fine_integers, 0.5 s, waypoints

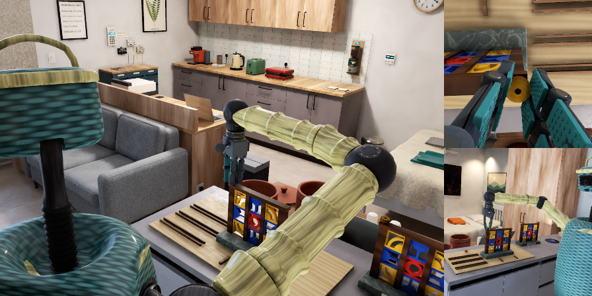R 756 -204 259, 0 0 -100, 81 59 0, 21. Base. Camera -429 -320 821, 93 12 -36, 15 -99 4
75569,-20396,25892,-14157,-28010,37,2063,0,0,0

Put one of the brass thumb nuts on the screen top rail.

75528,-20530,25962,-26499,-16996,159,0,0,0,-1
